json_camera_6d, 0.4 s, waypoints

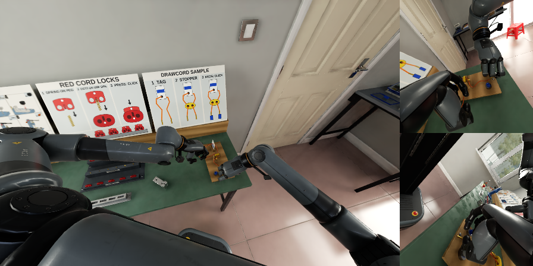R 122 206 652, -20 47 86, -92 20 -33, 3, tips 17 32 107, 25 61 109, 6 44 75, -13 41 67. L -8 129 638, 9 76 64, -84 41 -36, 5, tips 17 -31 108, 25 -62 109, 6 -44 75, -13 -40 67. Base. Head 15 49. Camera 1455, 0 -66 -75
{"right": {"position": [0.122, 0.206, 0.652], "rotation": [0.325, 0.861, -0.391, -0.924, 0.201, -0.327], "gripper": 0.003, "thumb": [0.017, 0.032, 0.107], "index": [0.025, 0.061, 0.109], "middle": [0.006, 0.044, 0.075], "ring": [-0.013, 0.041, 0.067]}, "left": {"position": [-0.008, 0.129, 0.638], "rotation": [0.541, 0.505, -0.672, -0.836, 0.410, -0.364], "gripper": 0.005, "thumb": [0.017, -0.031, 0.108], "index": [0.025, -0.062, 0.109], "middle": [0.006, -0.044, 0.075], "ring": [-0.013, -0.040, 0.067]}, "base": [0.000, 0.000, 0.000], "head": [0.260, 0.850]}

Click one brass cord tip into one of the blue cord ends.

{"right": {"position": [0.121, 0.219, 0.666], "rotation": [0.306, 0.866, -0.397, -0.931, 0.185, -0.315], "gripper": 0.004, "thumb": [0.017, 0.032, 0.107], "index": [0.025, 0.061, 0.109], "middle": [0.006, 0.044, 0.075], "ring": [-0.013, 0.041, 0.067]}, "left": {"position": [-0.008, 0.129, 0.638], "rotation": [0.541, 0.505, -0.673, -0.836, 0.410, -0.364], "gripper": 0.006, "thumb": [0.017, -0.031, 0.108], "index": [0.025, -0.061, 0.109], "middle": [0.006, -0.044, 0.074], "ring": [-0.013, -0.040, 0.067]}, "base": [0.000, 0.000, -0.001], "head": [0.259, 0.850]}
